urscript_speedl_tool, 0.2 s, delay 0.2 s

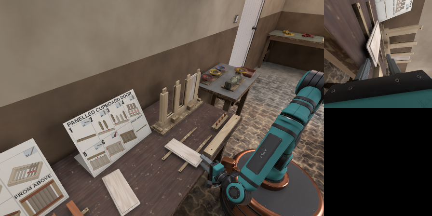R 234 738 572, -48 17 86, -14 -98 12, 46. Base. Camera 774, 2 58 82, 100 -3 0

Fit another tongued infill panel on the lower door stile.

speedl(in_tool([0.008, 0.002, 0.026, 0.00, 0.00, 0.00]), a=5)
rq_move(149)
set_base([0.000, 0.000, 0.00])
